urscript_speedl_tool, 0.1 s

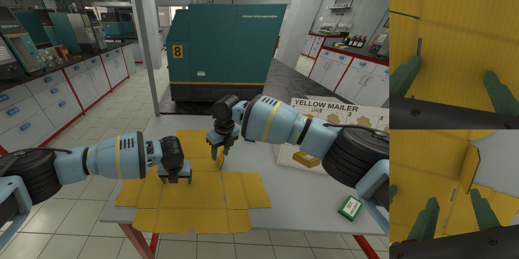R 100 436 419, 0 100 1, 88 0 47, 45. L -71 528 363, 0 98 19, 100 0 -3, 90. Base. Camera 1394, 0 60 80, 100 0 0

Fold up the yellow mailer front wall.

speedl(in_tool([-0.136, -0.075, 0.008, -0.01, 0.02, -0.73]), a=5) # right
rq_move(150) # right
speedl(in_tool([0.000, 0.000, 0.000, 0.00, 0.00, 0.00]), a=5) # left
rq_move(46) # left
set_base([0.000, 0.000, 0.00])
